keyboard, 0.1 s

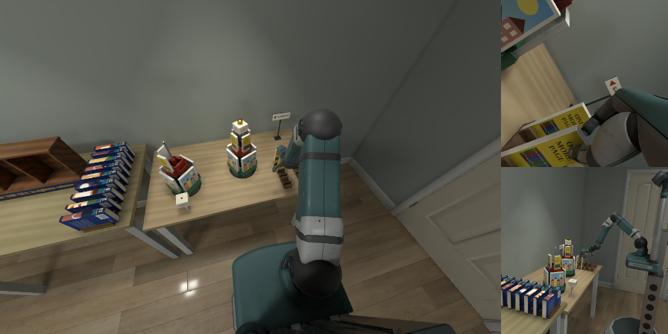R 195 733 686, 27 90 35, -27 -27 92, 0, tips 15 36 124, 16 58 125, 6 44 71. Base. Head -9 50. Camera 873, 0 77 64, 100 0 0

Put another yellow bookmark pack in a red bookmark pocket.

> r11
